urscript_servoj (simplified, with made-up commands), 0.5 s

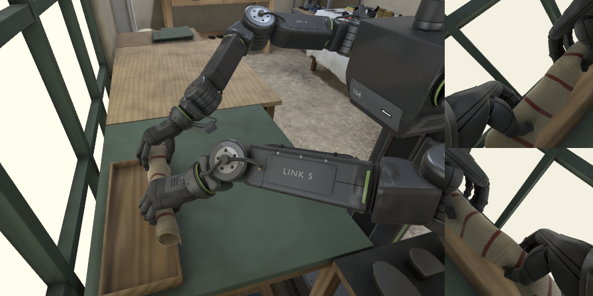R joints 100 11 -118 68 -126 34 -103, 707 11 102, 27 14 -95, 93 20 30, 28, tips 16 17 105, 17 59 106, 2 57 107, -10 53 102, -23 48 92. L joints 91 37 -101 80 52 -37 58, 703 152 102, 28 -13 -95, -94 15 -29, 27, tips 15 -15 105, 17 -56 106, 3 -54 106, -10 -52 102, -24 -49 92. Torso joints 631. Base. Camera 667 518 527, -19 -77 -61, -97 25 0
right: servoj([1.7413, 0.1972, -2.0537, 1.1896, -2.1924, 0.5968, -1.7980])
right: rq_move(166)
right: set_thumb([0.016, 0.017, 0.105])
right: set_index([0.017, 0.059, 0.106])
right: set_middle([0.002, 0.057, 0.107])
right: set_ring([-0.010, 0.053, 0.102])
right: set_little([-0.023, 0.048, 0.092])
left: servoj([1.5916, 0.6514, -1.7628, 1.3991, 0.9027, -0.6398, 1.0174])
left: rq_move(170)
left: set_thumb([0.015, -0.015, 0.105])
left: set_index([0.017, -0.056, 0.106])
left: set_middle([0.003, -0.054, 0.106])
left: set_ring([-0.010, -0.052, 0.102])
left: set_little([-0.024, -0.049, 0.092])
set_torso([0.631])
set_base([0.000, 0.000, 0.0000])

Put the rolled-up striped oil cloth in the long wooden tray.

right: servoj([1.7395, 0.1938, -2.0548, 1.1822, -2.1841, 0.5953, -1.8054])
right: rq_move(214)
right: set_thumb([0.015, 0.049, 0.094])
right: set_index([0.017, 0.039, 0.100])
right: set_middle([0.003, 0.044, 0.102])
right: set_ring([-0.010, 0.049, 0.100])
left: servoj([1.5905, 0.6484, -1.7627, 1.3941, 0.9030, -0.6385, 1.0173])
left: rq_move(218)
left: set_thumb([0.015, -0.045, 0.097])
left: set_index([0.017, -0.041, 0.101])
left: set_middle([0.004, -0.045, 0.103])
left: set_ring([-0.010, -0.049, 0.101])
left: set_little([-0.023, -0.049, 0.092])
